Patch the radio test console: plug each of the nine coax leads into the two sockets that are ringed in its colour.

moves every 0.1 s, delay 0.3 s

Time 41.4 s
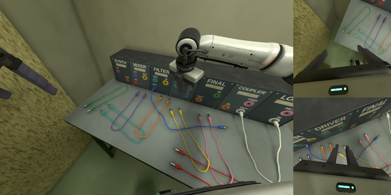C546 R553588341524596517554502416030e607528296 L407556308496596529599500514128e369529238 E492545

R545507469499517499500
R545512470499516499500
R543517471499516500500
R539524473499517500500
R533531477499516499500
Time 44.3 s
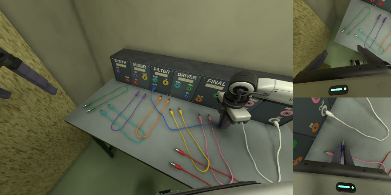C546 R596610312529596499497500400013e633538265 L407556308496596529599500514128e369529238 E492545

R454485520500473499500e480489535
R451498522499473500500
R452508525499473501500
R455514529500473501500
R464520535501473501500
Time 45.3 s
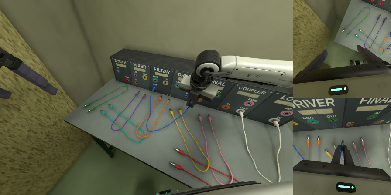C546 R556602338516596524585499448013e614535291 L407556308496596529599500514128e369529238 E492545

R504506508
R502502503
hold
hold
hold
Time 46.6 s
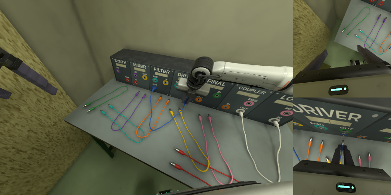C546 R558608348512596527591500460013e614537291 L407556308496596529599500514128e369529238 E492545

R507500515
R507499516
R508499518
R507499515
R506499512
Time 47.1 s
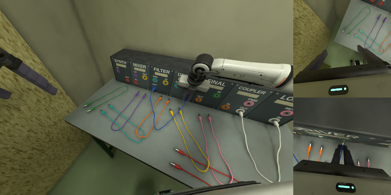C546 R561608355511596526592500461013e613536293 L407556308496596529599500514128e369529238 E492545

R503499506
R500499499
R499499498
R499499498
hold
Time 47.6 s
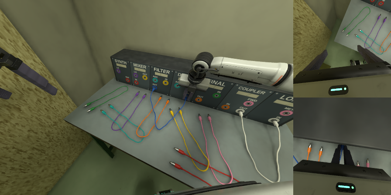C546 R561608356511596524592500461013e612536293 L407556308496596529599500514128e369529238 E492545

hold
R499499498500500499517
hold
hold
hold
R500498499
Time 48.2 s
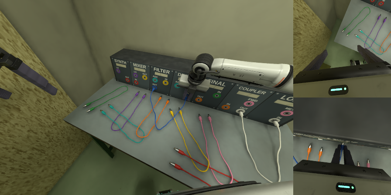C546 R561608355512596527592500460013e613536292 L407556308496596529599500514128e369529238 E492545

R499490496
R496480493500498500500
R493474490500489500500
R490472488500479500500
R486472487500474500500
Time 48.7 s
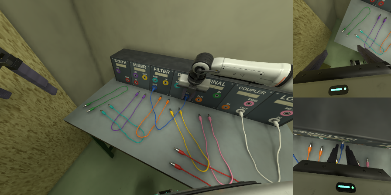C546 R560606354512596527592500460030e613536292 L407556308496596529599500514128e369529238 E492545

R483474486499474500500
R480481486499476500500
R480489488500479500500
R487494493500488500500
hold
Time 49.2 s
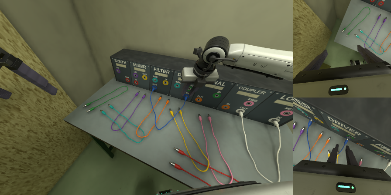C546 R554591348501596529600500497030e617531288 L407556308496596529599500514128e369529238 E492545

hold
hold
R500501500
hold
R500501500
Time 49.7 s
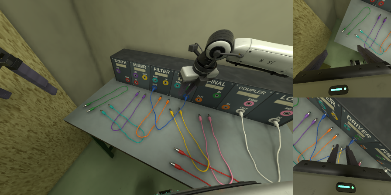C546 R548588344496596529599499516030e617530288 L407556308496596529599500514128e369529238 E492545

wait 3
B500500496
B500500484
B500500467
L502500501 B500500452
R502500500 B500500442
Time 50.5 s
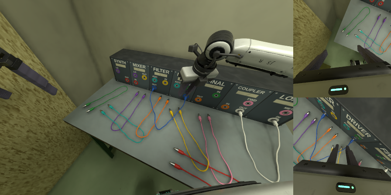C546 R548588344496596529599499516030e616530289 L407556308496596529599500514128e369529237 E492545

B500500436
L500500500 B500500436
B500500440
B500500449
B500500463
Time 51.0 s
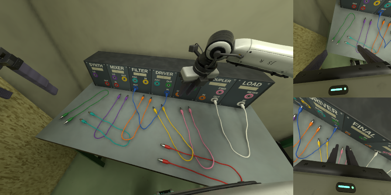C546 R549588344496596529599500516030e615530291 L407556308496596529599500514128e368529235 E492545

R499500500 L499500499 B500500480
hold
R498500500 L498500499
hold
hold
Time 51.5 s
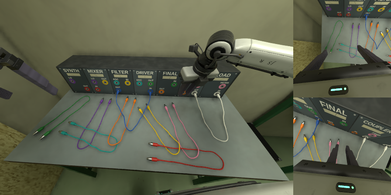C546 R548588344495596529599500516030e617530288 L407556308496596529599500514128e369529238 E492545

hold
R493508503
R486518505
R487531505
R492539503
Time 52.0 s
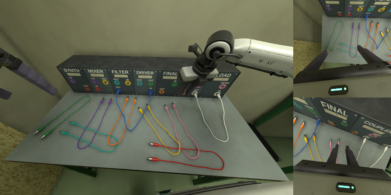C546 R548589344496596529599500516030e616530288 L407556308496596529599500514128e368529238 E492545

R496537501
R499531500
R500525500
R500521500
R499517500
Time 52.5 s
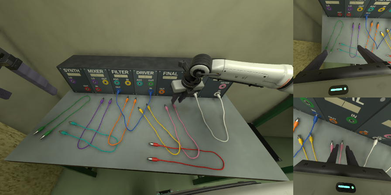C546 R543606346496596529599499516030e612536292 L407556308496596529599500514128e368529238 E492545

R500514500
R500508500
hold
hold
hold
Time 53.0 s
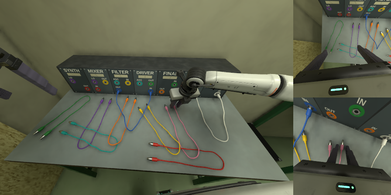C546 R543616346496596529599499516030e612541293 L407556308496596529599500514128e369529238 E492545

hold
hold
R500498501
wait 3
R500500500500501500470
hold
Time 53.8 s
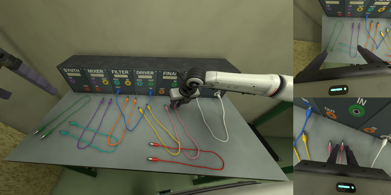C546 R543616346496596529599500516030e612541293 L407556308496596529599500514128e369529238 E492545

hold
hold
hold
hold
R500494499
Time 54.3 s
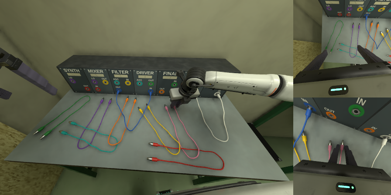C546 R543616346496596529599500515015e612541293 L407556308496596529599500514128e369529238 E492545

R501481499
R505467499500501501500
R510457499500502500500e507480493
R518455497500503500500
R527458495499503500500
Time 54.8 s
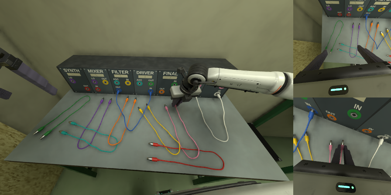C546 R544608346495596529599500515013e613538292 L407556308496596529599500514128e369529238 E492545

R536465494499504500500
R543474492500504499500
R547483491500504499500
R550491491500503500500
R551497492500503500500
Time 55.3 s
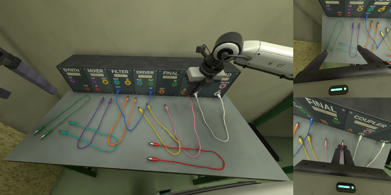C546 R558588344497596529600500509013e621531284 L407555308496596529599500514128e369529238 E492545

R551501492499504499500
R551504494499504499500
R552505498500504500500
R551507504500504500500
R549509512500504499500
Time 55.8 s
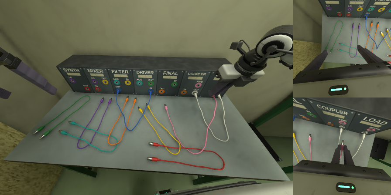C546 R586585339499596529600500502013e633534265 L407555308496596529599500514128e369529238 E492545

R540510520500503499500
R527510525501503499500e496497510
R516509524e494495514
R507506520
R502503513
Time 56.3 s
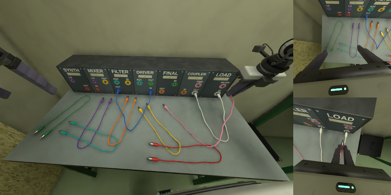C546 R611589345500596528600501496013e636536256 L407555308496596529599500514128e369529238 E492545

R500501506
hold
hold
hold
hold
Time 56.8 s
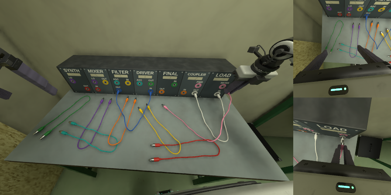C546 R614592353502596529600500495013e634535261 L407556308496596529599500514128e369529238 E492545

R500500508
R501499516
R501499518499500500500
R501499517
R501500517
R502499520
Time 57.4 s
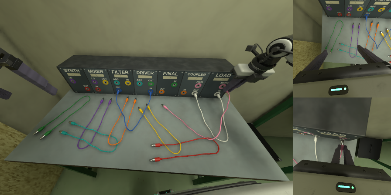C546 R614592357501596529600500495013e633535264 L407556308496596529599500514128e369529238 E492545

R502499518
hold
R501498504
R500498497
R500498495
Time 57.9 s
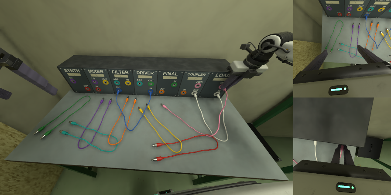C545 R614593362501597524600500495013e629534273 L407556308496596529599500514128e369529238 E492545

hold
hold
R500499499500500500500
hold
hold
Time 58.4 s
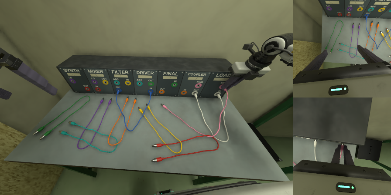C546 R614592361502596529600500495013e631535268 L407556308496596529599500514128e368529238 E492545

hold
R500500500
hold
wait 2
R500500499500500500517
hold
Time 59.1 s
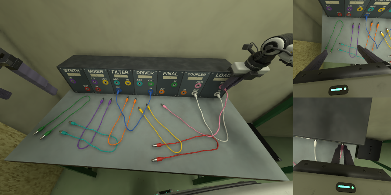C546 R614592361502596530600500495013e631535269 L407556308496596529599500514128e369529238 E492545

hold
hold
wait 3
R499496492
R497489479
R489483469500497501500
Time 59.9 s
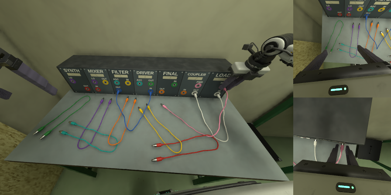C546 R614592361502596530600500495030e631535269 L407556308496596529599500514128e369529238 E492545

R478482464499493501500
R466484467499490500500
R456487474499489500500
R450491482499489500500
R447496488499489500500
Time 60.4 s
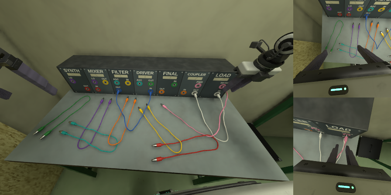C546 R609586349500596530600500500030e635535260 L407556308496596529599500514128e368529238 E492545

R446499493499489500500
R446500496499490501500e488493526
R445501499500490501500e486492528
R446501500500489501500e483493530
R446502500500489500500
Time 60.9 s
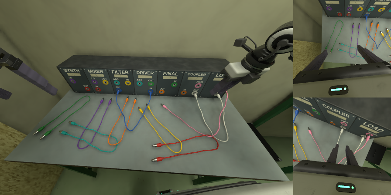C546 R582582339495596529598499520030e633534264 L407556308496596529599500514128e369529238 E492545

R446502501500490500500
R446501501500490501500
R446501502500489501500
R453510504500489501500
R464524509500490501500e478505520
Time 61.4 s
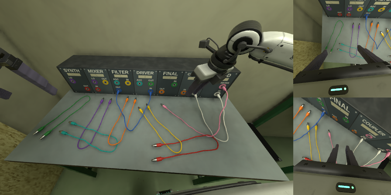C546 R552583339489596527592499539030e622530282 L407556308496596529599500514128e369529238 E492545

R478537511500490500500e486512513
R489545511501490500500e493518507
R496544510501491501500e499519502
R500537508501493501500e500516500
R501529505501496500500
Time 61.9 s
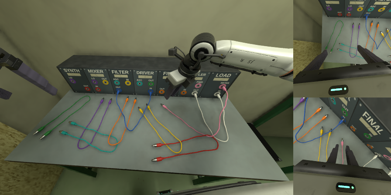C546 R529593342484596523582500557030e609532295 L407556308496596529599500514128e369529238 E492545

R501524502
R501519501
R501516500
R500510500
hold
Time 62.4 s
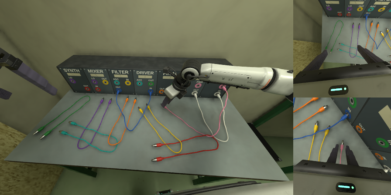C546 R528612346481596522576500565030e607540296 L407556308496596529599500514128e369529238 E492545

R500500500
hold
R500500500500500500470
hold
hold
hold
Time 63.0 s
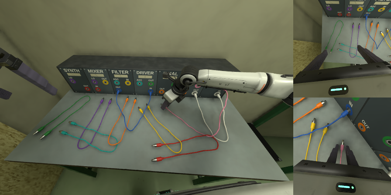C546 R528616345481596523576499565030e607542296 L407556308496596529599500514128e369529238 E492545

hold
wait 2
R501492500
R501479500500501500500
R505466500500506500500
R511457498499512500500
